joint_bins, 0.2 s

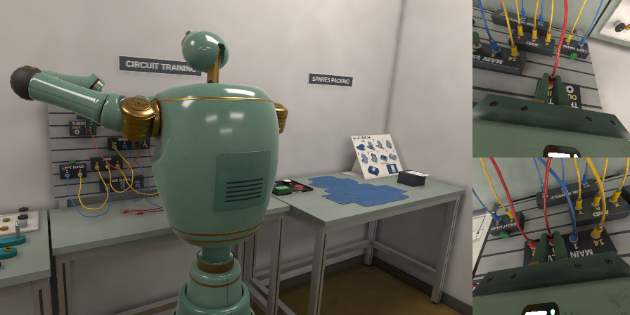R joints 111 -13 -106 69 -127 88 -120, 539 127 270, 52 -2 -86, 0 100 -2, 12. L joints 129 60 -115 111 -121 81 -152, 537 309 339, 50 1 -87, 1 100 1, 12. Torso joints 353. Base. Camera -888 473 523, 84 -51 -20, -51 -86 5

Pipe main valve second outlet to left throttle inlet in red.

128 128 128 128 128 128 128 0 128 128 128 128 128 128 128 0 128 128 128 128
